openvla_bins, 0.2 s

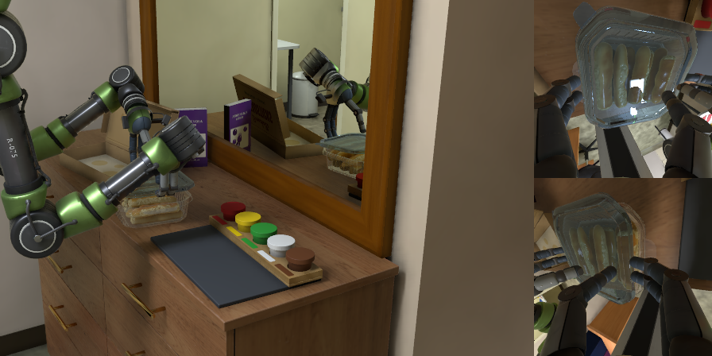R -250 15 1661, -22 67 71, 36 73 -58, 18, tips 0 -18 146, 12 18 147, -12 18 147. L -308 -29 1776, 14 99 1, 40 -5 -91, 112, tips 0 65 146, 12 -64 146, -12 -65 146. Base. Camera 1588, 2 -94 -34

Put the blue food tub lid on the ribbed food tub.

126 134 130 128 128 128 5 128 128 128 128 128 128 128 128 128 126 135 130 128 128 128 196 128 128 128 128 128 128 128 129 128 128 128 128
